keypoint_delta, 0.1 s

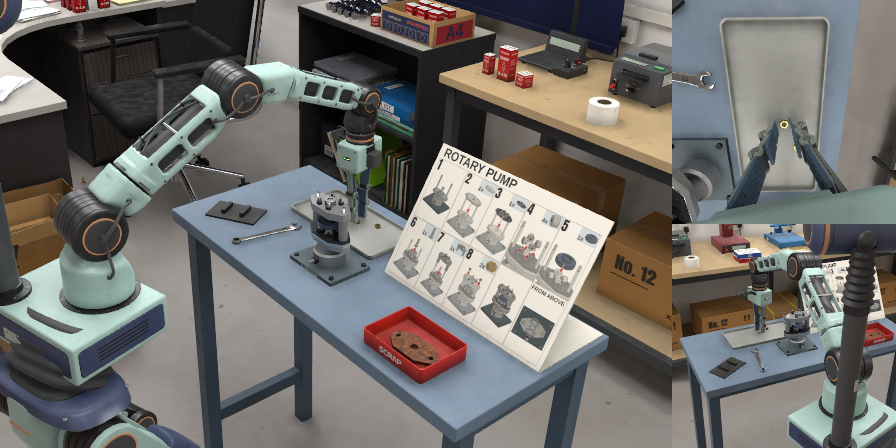R 65 946 1744, 0 100 1, 60 0 80, 23. Base. Camera 981, 1 49 87, 100 -2 0

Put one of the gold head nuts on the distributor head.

R500513499 B500500500
